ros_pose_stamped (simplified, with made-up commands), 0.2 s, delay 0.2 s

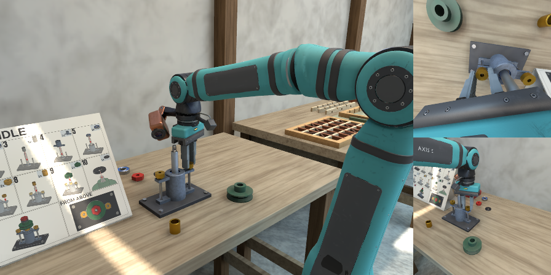R 489 69 109, 1 0 -100, -48 87 0, 26. Base. Camera -325 541 489, 80 -52 -31, -55 -84 0
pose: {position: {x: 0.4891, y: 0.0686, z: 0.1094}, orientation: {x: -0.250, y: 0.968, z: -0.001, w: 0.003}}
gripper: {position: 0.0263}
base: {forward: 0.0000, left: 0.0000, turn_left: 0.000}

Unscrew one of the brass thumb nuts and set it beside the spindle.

pose: {position: {x: 0.4891, y: 0.0693, z: 0.1114}, orientation: {x: -0.725, y: 0.688, z: 0.001, w: 0.002}}
gripper: {position: 0.0000}
base: {forward: -0.0001, left: 0.0001, turn_left: 0.000}
